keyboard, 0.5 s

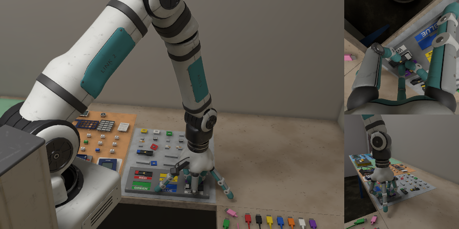R 102 807 888, 0 100 0, 9 0 100, 16, tips 0 -16 133, 106 -34 135, 9 13 133, -9 13 132, -107 -35 134. Base. Camera 822, 2 53 85, 100 -4 0

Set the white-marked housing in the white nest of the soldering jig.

> a4 f2 s2 x3
